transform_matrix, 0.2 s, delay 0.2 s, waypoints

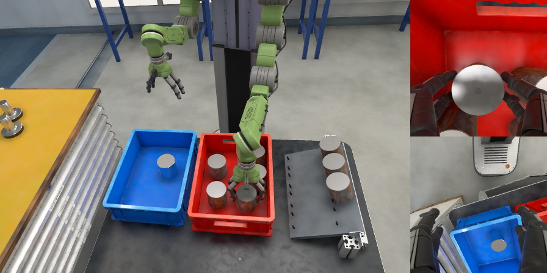R 344 -180 1007, 0 0 -100, 0 100 0, 126, tips 18 -74 147, 18 74 147, -18 74 147, -18 -74 147. L 609 267 817, 19 6 -98, 28 -96 0, 72, tips 18 45 146, 18 -43 146, -18 -43 146, -18 44 146. Base. Camera 1189 454 1798, -60 -34 -73, -40 91 -10
right matrix: -1.000 0.000 -0.001 0.344 0.000 1.000 0.000 -0.180 0.001 0.000 -1.000 1.007; gripper: 0.126; thumb: 0.018 -0.074 0.147; index: 0.018 0.074 0.147; middle: -0.018 0.074 0.147; ring: -0.018 -0.074 0.147
left matrix: 0.940 0.281 0.194 0.609 0.275 -0.960 0.059 0.267 0.203 -0.003 -0.979 0.817; gripper: 0.072; thumb: 0.018 0.045 0.146; index: 0.018 -0.043 0.146; middle: -0.018 -0.043 0.146; ring: -0.018 0.044 0.146
base: 0.000 0.000 0.000

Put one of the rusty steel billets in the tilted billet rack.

right matrix: -1.000 0.000 -0.001 0.344 0.000 1.000 0.000 -0.181 0.001 0.000 -1.000 1.007
left matrix: 0.939 0.281 0.198 0.608 0.275 -0.960 0.060 0.267 0.207 -0.002 -0.978 0.815; gripper: 0.062; thumb: 0.018 0.038 0.146; index: 0.018 -0.041 0.147; middle: -0.018 -0.041 0.147; ring: -0.018 0.037 0.146
